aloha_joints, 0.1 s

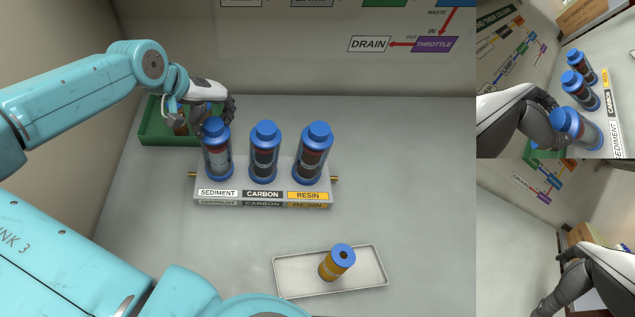R joints 96 37 -89 124 54 -89 87, 460 -106 258, 0 0 -100, 100 0 0, 96, tips 15 -12 123, 21 106 124, 4 106 125. L joints 68 104 -75 103 111 -44 -29, 379 525 220, -1 0 -100, -94 33 1, 51, tips 16 -14 125, 21 -80 125, 4 -80 125. Torso joints 348. Base. Camera 71 256 671, 48 32 -82, 53 -85 -2
[1.180, 1.819, -1.304, 1.794, 1.939, -0.760, -0.507, 0.53, 0.016, -0.014, 0.125, 0.021, -0.080, 0.125, 0.004, -0.080, 0.125, 1.668, 0.638, -1.553, 2.159, 0.939, -1.553, 1.522, 1.00, 0.015, -0.012, 0.123, 0.021, 0.106, 0.124, 0.004, 0.106, 0.125, 0.348, 0.000, 0.000, 0.000]

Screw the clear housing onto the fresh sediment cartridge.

[1.072, 1.872, -1.239, 1.939, 1.582, -0.646, 0.104, 0.53, 0.016, -0.014, 0.125, 0.021, -0.080, 0.125, 0.004, -0.080, 0.125, 1.668, 0.638, -1.553, 2.159, 0.938, -1.553, 1.522, 1.00, 0.015, -0.012, 0.123, 0.021, 0.106, 0.124, 0.004, 0.106, 0.125, 0.348, 0.000, 0.000, 0.000]
